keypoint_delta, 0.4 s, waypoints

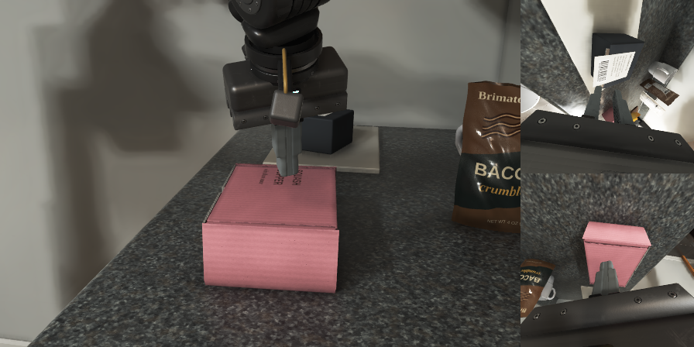R 30 173 571, 6 90 42, -97 15 -18, 0. L 48 181 1234, 36 76 -54, 64 -63 -45, 21. Base. Camera 333, 0 31 95, 100 0 0

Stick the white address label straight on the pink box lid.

R501498503499501499499501499 L491560517517459476523470466
